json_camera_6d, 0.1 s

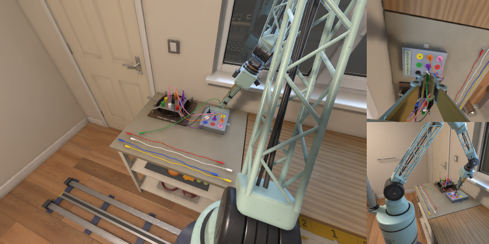R 249 -116 940, -39 62 68, -33 59 -73, 10. Base. Camera 1560, 0 -71 -71
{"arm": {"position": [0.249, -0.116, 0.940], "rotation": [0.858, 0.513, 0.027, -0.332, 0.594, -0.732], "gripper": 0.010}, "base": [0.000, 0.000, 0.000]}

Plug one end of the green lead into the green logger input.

{"arm": {"position": [0.248, -0.123, 0.976], "rotation": [0.782, 0.603, 0.158, -0.349, 0.633, -0.691], "gripper": 0.000}, "base": [0.000, 0.000, 0.000]}
